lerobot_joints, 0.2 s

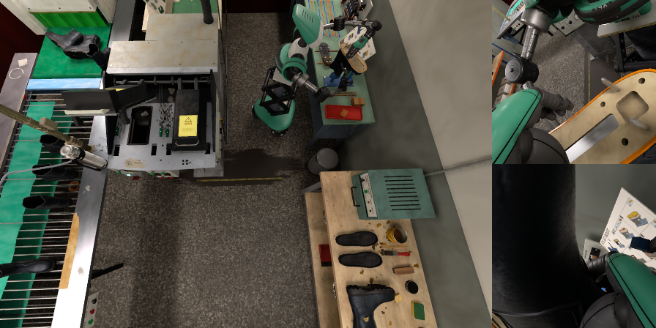R joints 86 21 -108 74 -139 -62 -29, 465 117 1070, -65 60 47, 68 73 1, 82, tips 15 2 125, 20 103 125, 3 95 126, -13 94 122, -28 97 106. L joints 102 33 -62 76 125 -109 -77, 468 110 1171, 10 -8 -99, 69 72 2, 96, tips 15 12 123, 21 -106 124, 4 -106 125, -12 -107 122, -28 -105 102. Torso joints 248. Base. Camera -4 -1413 2448, -7 26 -96, 96 29 1
{"right_j1.pos": 85.7, "right_j2.pos": 21.0, "right_j3.pos": -108.3, "right_j4.pos": 73.6, "right_j5.pos": -138.5, "right_j6.pos": -61.7, "right_j7.pos": -29.4, "right_grip.pos": 85, "right_thumb_x.pos": 14.6, "right_thumb_y.pos": 1.8, "right_thumb_z.pos": 124.7, "right_index_x.pos": 19.6, "right_index_y.pos": 102.8, "right_index_z.pos": 125.1, "right_middle_x.pos": 3.3, "right_middle_y.pos": 94.8, "right_middle_z.pos": 125.6, "right_ring_x.pos": -13.2, "right_ring_y.pos": 94.4, "right_ring_z.pos": 122.4, "right_little_x.pos": -27.7, "right_little_y.pos": 96.7, "right_little_z.pos": 106.3, "left_j1.pos": 101.6, "left_j2.pos": 33.2, "left_j3.pos": -61.6, "left_j4.pos": 75.8, "left_j5.pos": 124.8, "left_j6.pos": -109.5, "left_j7.pos": -76.6, "left_grip.pos": 100, "left_thumb_x.pos": 15.4, "left_thumb_y.pos": 12.1, "left_thumb_z.pos": 123.0, "left_index_x.pos": 21.2, "left_index_y.pos": -105.8, "left_index_z.pos": 124.2, "left_middle_x.pos": 4.3, "left_middle_y.pos": -106.5, "left_middle_z.pos": 125.3, "left_ring_x.pos": -12.1, "left_ring_y.pos": -107.2, "left_ring_z.pos": 121.8, "left_little_x.pos": -28.4, "left_little_y.pos": -104.8, "left_little_z.pos": 102.0, "t1.pos": 248.0, "forward.pos": 0.0, "left.pos": 0.0, "turn_left.pos": 0.0}

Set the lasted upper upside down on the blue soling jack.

{"right_j1.pos": 86.0, "right_j2.pos": 21.3, "right_j3.pos": -108.3, "right_j4.pos": 74.1, "right_j5.pos": -138.6, "right_j6.pos": -61.4, "right_j7.pos": -29.5, "right_grip.pos": 70, "right_thumb_x.pos": 22.0, "right_thumb_y.pos": 56.7, "right_thumb_z.pos": 113.7, "right_index_x.pos": 20.6, "right_index_y.pos": 78.6, "right_index_z.pos": 129.1, "right_middle_x.pos": 4.3, "right_middle_y.pos": 80.0, "right_middle_z.pos": 124.3, "right_ring_x.pos": -12.9, "right_ring_y.pos": 89.2, "right_ring_z.pos": 123.0, "right_little_x.pos": -27.3, "right_little_y.pos": 97.4, "right_little_z.pos": 105.9, "left_j1.pos": 99.5, "left_j2.pos": 34.4, "left_j3.pos": -61.6, "left_j4.pos": 78.2, "left_j5.pos": 124.0, "left_j6.pos": -108.1, "left_j7.pos": -77.1, "left_grip.pos": 100, "left_thumb_x.pos": 15.8, "left_thumb_y.pos": 12.5, "left_thumb_z.pos": 122.6, "left_index_x.pos": 21.4, "left_index_y.pos": -106.1, "left_index_z.pos": 124.3, "left_middle_x.pos": 4.3, "left_middle_y.pos": -106.3, "left_middle_z.pos": 125.3, "left_ring_x.pos": -12.1, "left_ring_y.pos": -107.2, "left_ring_z.pos": 121.8, "left_little_x.pos": -28.1, "left_little_y.pos": -105.3, "left_little_z.pos": 101.4, "t1.pos": 248.3, "forward.pos": 0.0, "left.pos": 0.2, "turn_left.pos": 0.0}
